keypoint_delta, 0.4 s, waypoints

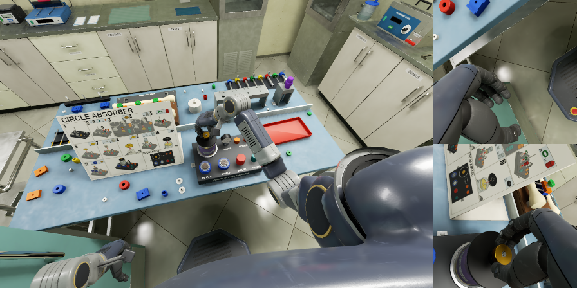R -43 579 431, 1 100 0, -91 1 42, 21, tips 15 29 124, 25 64 125, 6 66 125, -10 42 56, -22 42 51. L -279 645 -30, 15 88 -44, 28 -47 -84, 40, tips 15 -19 124, 21 -74 125, 4 -74 126, -12 -75 122, -27 -77 109. Base. Head -18 56. Camera 738, 0 83 55, 100 0 0

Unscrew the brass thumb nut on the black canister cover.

R501500500485500528510499473t502523492i497487495m499489495r499502499l500500500 L500500500501498496499502504t500501500i500501500m500500500r500500500l500500500 B500500500
